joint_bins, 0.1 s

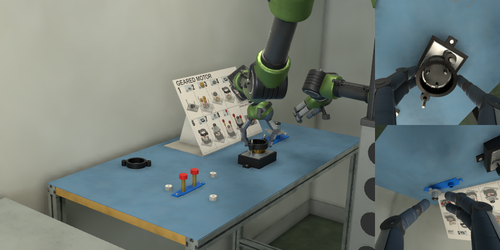R joints 3 -36 128 -58 -79 -46, 338 -371 152, 60 -35 -72, 45 89 -6, 26, tips 0 -22 145, 12 21 147, -12 22 147. L joints -44 30 57 38 -100 72, 423 -201 75, 0 0 -100, -90 -44 0, 63, tips 0 40 145, 12 -40 147, -12 -40 147. Torso joints 768. Base. Camera -541 1368 646, 61 -74 -27, -77 -64 1

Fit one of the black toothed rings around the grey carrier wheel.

128 128 128 128 128 128 53 128 128 128 128 128 128 128 128 128 128 129 126 128 129 127 98 128 128 128 128 128 128 128 128 128 128 128 128 128
